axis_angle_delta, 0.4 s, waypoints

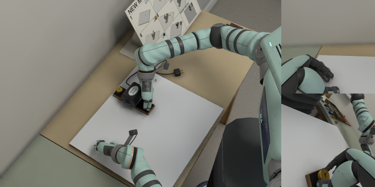R 452 -242 46, 1 1 -100, -6 100 1, 11, tips 13 23 105, 13 57 105, 6 37 63. L 586 -67 33, 6 -62 -78, -100 -8 -2, 20, tips 12 -23 104, 17 -55 105, 3 -56 105. Base. Camera 393 618 1336, 6 -58 -82, -99 -10 0

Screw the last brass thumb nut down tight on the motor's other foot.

right position: 0.1 -0.1 -0.1; rotation: -0.25 -0.42 -0.87 0.1; gripper: 1.4; thumb: -1.0 -0.1 0.0; index: 0.9 0.1 0.0; middle: 0.0 0.0 0.0
left position: 0.0 0.1 -1.4; rotation: 0.21 0.98 0.03 1.0; gripper: 2.9; thumb: 0.0 0.0 0.0; index: 0.0 -0.1 0.0; middle: -0.4 -1.9 0.5
base: 0.0 0.0 0.0
